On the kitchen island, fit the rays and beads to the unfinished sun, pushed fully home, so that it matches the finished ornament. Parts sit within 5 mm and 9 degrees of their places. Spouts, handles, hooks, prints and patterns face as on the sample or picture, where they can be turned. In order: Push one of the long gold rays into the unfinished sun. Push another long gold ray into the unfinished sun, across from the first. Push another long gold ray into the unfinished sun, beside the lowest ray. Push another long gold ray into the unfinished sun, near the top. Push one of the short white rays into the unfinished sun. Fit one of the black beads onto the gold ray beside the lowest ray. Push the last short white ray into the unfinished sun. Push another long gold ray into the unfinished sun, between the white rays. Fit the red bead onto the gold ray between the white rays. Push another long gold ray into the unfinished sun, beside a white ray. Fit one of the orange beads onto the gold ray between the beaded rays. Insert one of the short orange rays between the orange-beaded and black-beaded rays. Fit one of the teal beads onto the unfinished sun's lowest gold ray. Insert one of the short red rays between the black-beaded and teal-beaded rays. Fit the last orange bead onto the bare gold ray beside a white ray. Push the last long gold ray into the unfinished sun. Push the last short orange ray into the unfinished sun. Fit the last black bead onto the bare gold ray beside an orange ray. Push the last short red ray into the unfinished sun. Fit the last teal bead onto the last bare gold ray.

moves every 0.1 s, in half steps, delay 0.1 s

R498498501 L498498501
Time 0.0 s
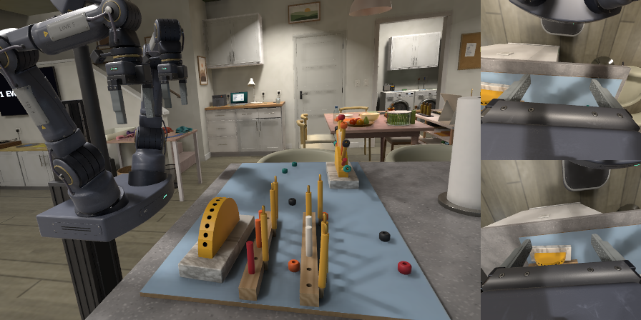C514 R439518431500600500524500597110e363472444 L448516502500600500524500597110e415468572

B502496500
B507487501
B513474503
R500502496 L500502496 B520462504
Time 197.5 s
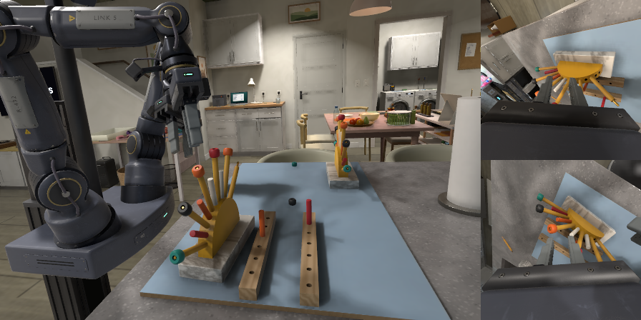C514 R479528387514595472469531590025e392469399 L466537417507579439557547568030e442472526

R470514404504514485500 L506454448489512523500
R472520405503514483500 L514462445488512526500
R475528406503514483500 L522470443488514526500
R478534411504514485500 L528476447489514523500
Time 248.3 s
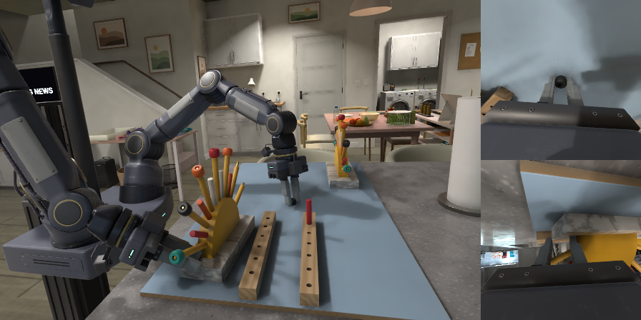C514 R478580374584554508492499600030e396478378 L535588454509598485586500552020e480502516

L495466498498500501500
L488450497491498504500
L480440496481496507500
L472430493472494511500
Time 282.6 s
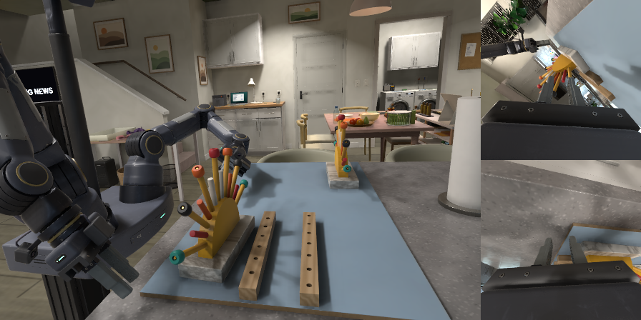C514 R451581360558582504492500600031e382471391 L488567464483519403574567500025e459533586

hold
L497498499
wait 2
R498500501 L496500502
L495500503
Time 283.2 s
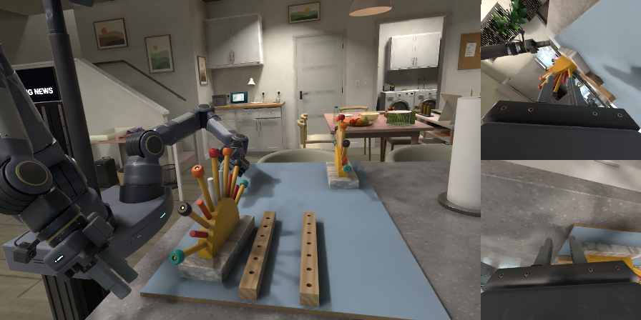C514 R451581360557582504492501600031e382471391 L487567465483519403574567500025e459533586

hold
R498500501 L498498501
hold
hold
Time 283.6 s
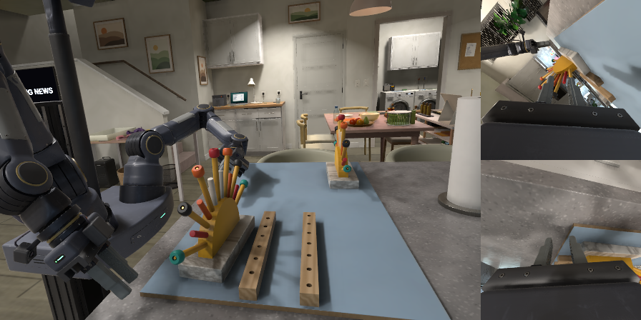C514 R451581360557582504492501600031e382471391 L486567465483519403574567500025e458533586

hold
hold
hold
hold
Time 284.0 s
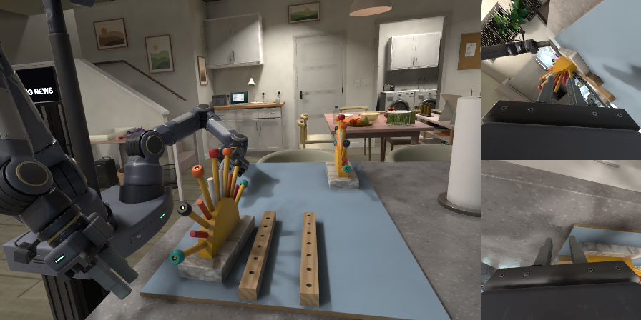C514 R451581360557582504492501600031e382471391 L486567465483519403574567500025e458533586

hold
hold
hold
hold
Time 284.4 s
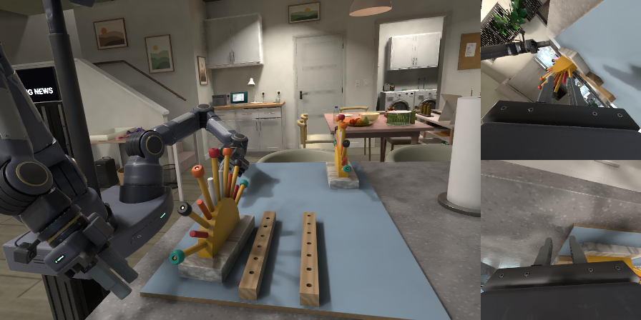C514 R451581360557582504492501600031e382471391 L486567465483519403574567500025e458533586

done
